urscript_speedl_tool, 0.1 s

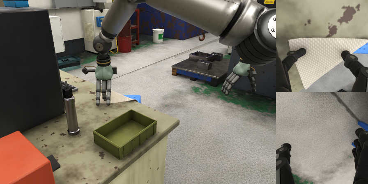R 507 438 936, 0 100 0, -100 0 -7, 126, tips 0 -75 145, 23 74 147, 0 74 147, -23 74 147. L -148 423 871, -1 99 10, 0 -10 99, 73, tips 0 50 145, 23 -96 134, 0 -41 146, -23 -102 129. Camera 1145, 0 43 90, 100 0 0

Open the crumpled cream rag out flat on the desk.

speedl(in_tool([0.000, 0.000, 0.000, 0.00, 0.00, 0.00]), a=5) # right
rq_move(0) # right
set_thumb([0.000, 0.000, 0.000]) # right
set_index([0.000, 0.000, 0.000]) # right
set_middle([0.000, 0.000, 0.000]) # right
set_ring([0.000, 0.000, 0.000]) # right
speedl(in_tool([0.028, -0.136, -0.014, 0.00, 0.00, 0.00]), a=5) # left
rq_move(80) # left
set_thumb([0.000, 0.000, 0.000]) # left
set_index([0.000, 0.000, 0.000]) # left
set_middle([0.000, -0.017, 0.000]) # left
set_ring([0.000, 0.000, 0.000]) # left
